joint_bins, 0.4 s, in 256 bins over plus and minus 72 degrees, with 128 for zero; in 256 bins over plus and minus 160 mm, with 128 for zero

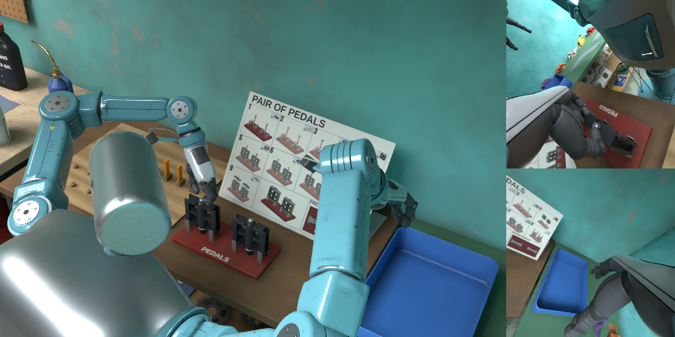R joints 26 134 26 106 120 -80 44, 422 -340 361, 0 0 -100, 97 -26 0, 96, tips 15 -12 123, 21 106 124, 4 106 125. L joints 125 47 -102 100 135 -70 -58, 471 146 128, 0 1 -100, 25 97 1, 16, tips 17 -25 107, 17 -69 108, 6 -43 74. Torso joints 189. Base. Camera -293 -671 1067, 61 52 -60, 66 -75 1

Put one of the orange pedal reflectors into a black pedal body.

128 128 128 127 128 128 128 255 128 128 128 128 128 128 128 128 128 159 137 100 161 84 165 229 42 128 128 128 128 128 128 128 128 128 126 128 128 128
